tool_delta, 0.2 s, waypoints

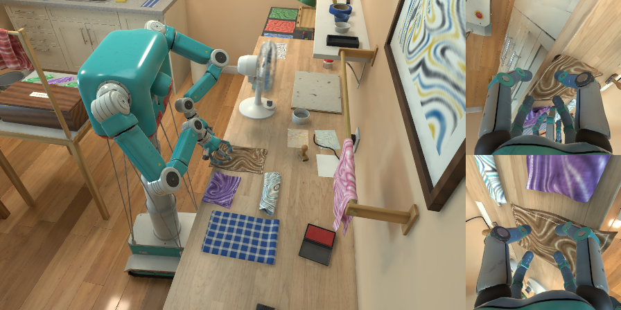R -40 1033 1084, 62 78 1, -45 35 82, 52, tips 0 -33 123, 33 0 124, 0 33 123, -33 0 124. L -121 1048 1202, 48 86 -18, 46 -7 89, 48, tips 0 31 123, 31 0 123, 0 -31 123, -31 0 123. Base. Camera 2011, 0 69 73, 100 1 0

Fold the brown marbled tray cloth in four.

R516521489508496499503t500499500i501500500m500501500r499500500 L506508506497494514503t500501500i501500500m500499500r498500500
